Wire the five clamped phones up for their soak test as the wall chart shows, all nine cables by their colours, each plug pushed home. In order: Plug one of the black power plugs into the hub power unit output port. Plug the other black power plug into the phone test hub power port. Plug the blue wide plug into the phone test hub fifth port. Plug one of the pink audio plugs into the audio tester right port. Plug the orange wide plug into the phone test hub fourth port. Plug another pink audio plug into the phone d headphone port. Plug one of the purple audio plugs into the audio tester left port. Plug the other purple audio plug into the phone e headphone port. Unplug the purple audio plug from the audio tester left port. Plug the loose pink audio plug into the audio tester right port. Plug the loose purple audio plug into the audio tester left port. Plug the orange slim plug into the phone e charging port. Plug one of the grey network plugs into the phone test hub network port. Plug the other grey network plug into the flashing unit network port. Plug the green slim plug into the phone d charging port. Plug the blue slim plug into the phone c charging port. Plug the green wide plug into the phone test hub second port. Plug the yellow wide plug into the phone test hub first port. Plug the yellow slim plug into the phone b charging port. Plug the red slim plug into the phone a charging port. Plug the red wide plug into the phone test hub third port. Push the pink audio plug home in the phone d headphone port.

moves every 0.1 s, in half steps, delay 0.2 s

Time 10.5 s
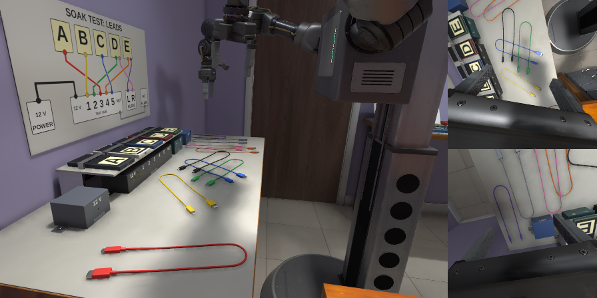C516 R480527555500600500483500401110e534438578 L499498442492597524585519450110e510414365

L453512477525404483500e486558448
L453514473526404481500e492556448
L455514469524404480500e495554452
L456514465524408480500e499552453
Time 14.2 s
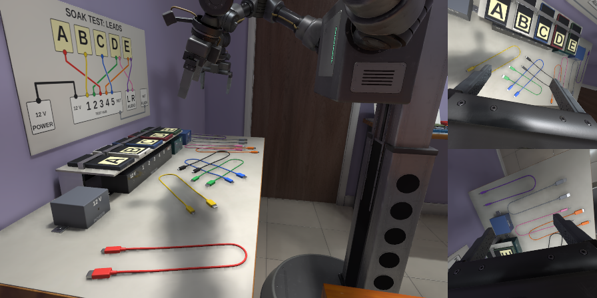C516 R487518546487597522598516486110e535422568 L474508419466588534516469594110e510445336

R506488487508440508500e524488519
R506488485506440507500e525494527
R506488485505440509500e525512542
R506488485505440509500e526518549
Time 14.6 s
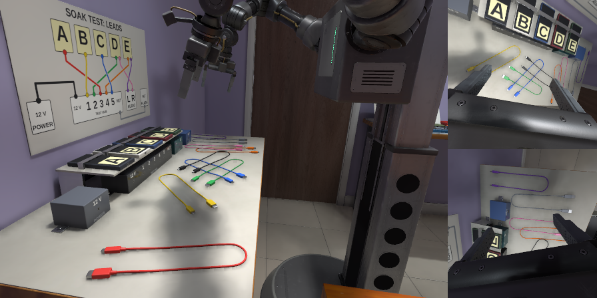C516 R488515543474595519594520529110e540420572 L474508419466588534516469594110e510445336

R506488485502438510500e531516549
R507486484500440509500
R509486480500440509500
R510486478500440511500
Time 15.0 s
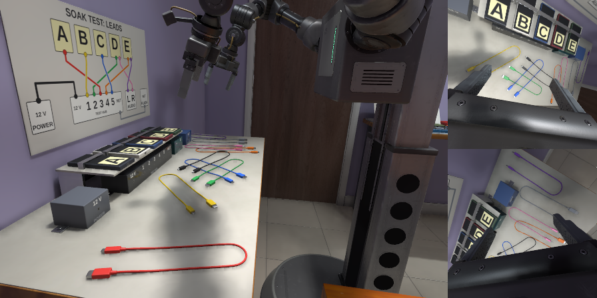C516 R490513541462592507572524565110e546423582 L474508420466588534516469594110e510445336

R510486478500440511500
R511486481498440510500
R511486481497444507500e542524543
R510488483497452507500e536520533
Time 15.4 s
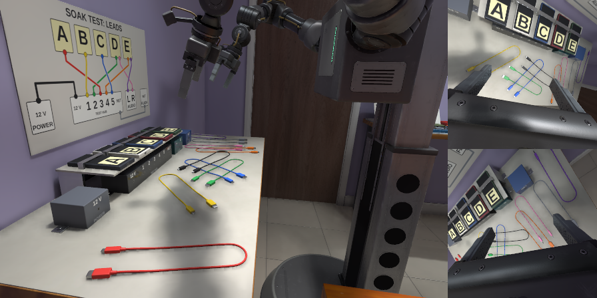C516 R491510536456589490538528588110e554428591 L474508419466588534516469594110e510445336

R506492487498470505500
hold
R501500498
hold
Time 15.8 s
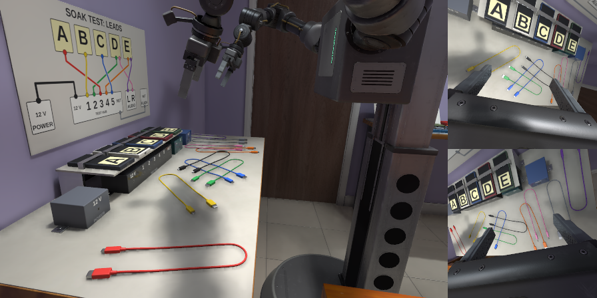C516 R493508534457588479516531594110e559431596 L474508420466588534516469594110e510445336

R500500500500500500500
B500500495
B500500482
R502500501 B500500463
R502500505 L500498504 B500500448
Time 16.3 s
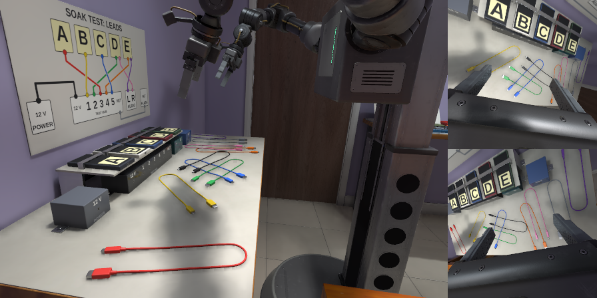C516 R494508535457588479517531594110e562431597 L474508421467588535517469594110e507445338

R503500508 L501498507 B500500440
L501498507 B500500442
B500500451
L500500496 B500500467
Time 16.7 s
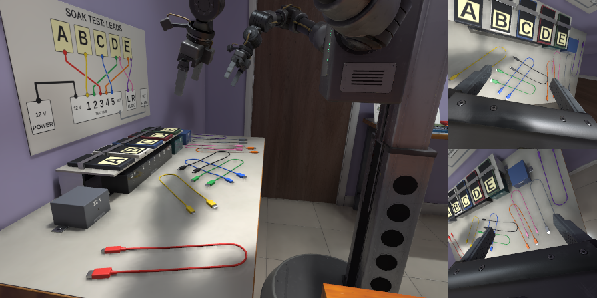C516 R508508552454588486531531590110e586431603 L470508443472588539531469590110e489445357

B500500486
R496500494 L499502493
hold
R499500497
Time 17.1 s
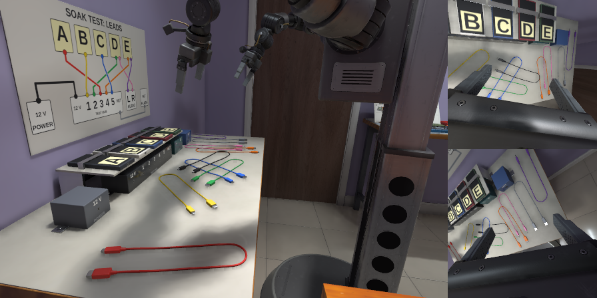C516 R516508561453587490539531587110e595431604 L470508454476588541538469587110e484445365

hold
hold
L505526504497484503460
L509554510493466506460
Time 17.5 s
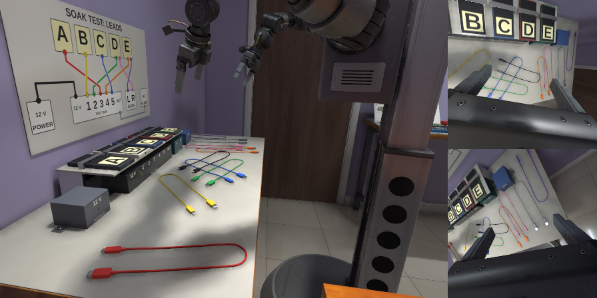C516 R516508560453588490538531587110e595431604 L470508454476588542538469587110e484445364

L513576515490452507460e468480611
L514580517489446506500e476456643
L516578514486442507460e485452673
L517574510486442507460e500458688
